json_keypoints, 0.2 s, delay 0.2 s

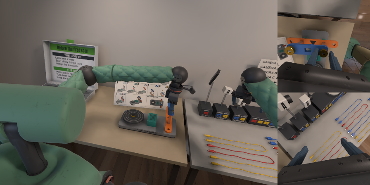R 653 -711 255, 32 -35 -88, -53 -84 14, 110. L 598 -329 187, -1 0 -100, -99 14 1, 35. Base. Camera -105 -267 679, 85 16 -50, 21 -98 6
{"right": {"points": [614.1, -668.8, 360.3, 687.1, -656.2, 245.6, 618.6, -765.1, 263.7]}, "left": {"points": [598.9, -328.9, 306.8, 570.7, -324.7, 186.9, 625.6, -332.4, 186.6]}, "base": [0.0, 0.0, 0.000]}

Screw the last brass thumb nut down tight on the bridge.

{"right": {"points": [614.2, -668.9, 360.2, 687.1, -656.3, 245.5, 618.6, -765.3, 263.6]}, "left": {"points": [597.9, -329.1, 306.6, 577.4, -348.0, 186.6, 618.3, -310.7, 186.5]}}
